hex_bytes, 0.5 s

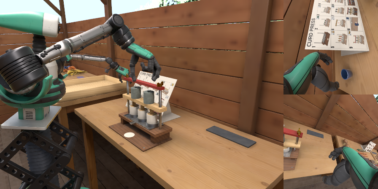R 5 166 783, 0 100 0, 100 0 10, 60, tips 15 9 124, 23 84 125, 6 84 125, -10 40 66, -21 39 59. L -138 379 1653, 15 89 43, -94 -1 34, 65, tips 15 -7 124, 24 -87 125, 6 -87 125, -10 -40 66, -21 -39 59. Base. Camera 553, -1 28 96, 100 3 0

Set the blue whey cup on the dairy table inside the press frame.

8008008008008008006088008008008008008008008008008008008008008008006927CAC107E27937A6542800800800800800800800800800800800800800800800800800800
